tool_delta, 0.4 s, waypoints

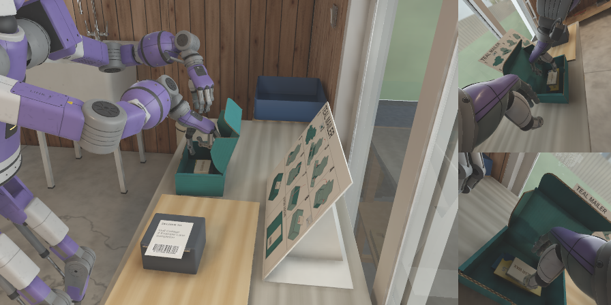R -73 556 1062, 3 100 0, 100 -3 -6, 53, tips 15 13 125, 23 81 126, 6 81 125, -10 40 66. L -95 489 1248, 0 100 0, -52 0 85, 29, tips 15 -25 124, 24 -69 125, 6 -69 125, -10 -40 66. Base. Camera 646, 0 47 88, 100 -1 0

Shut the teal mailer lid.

R480472475500500500499t500499500i500500500m500500500r500500499 L497475475494503488501t500500500i500500500m500500500r500500499 B500500500
